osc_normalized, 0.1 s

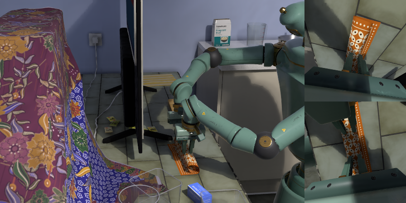R 599 -48 55, -1 27 -96, 100 6 1, 16. L 595 39 54, 2 -25 -97, 100 5 0, 16. Base. Camera 864 1388 776, -9 -93 -35, -100 10 0

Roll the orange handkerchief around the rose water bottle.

[0.063, 0.002, 0.001, 0.000, 0.000, 0.000, 0.70, 0.062, 0.003, 0.000, 0.000, 0.000, 0.000, 0.71, 0.000, 0.000, 0.000]
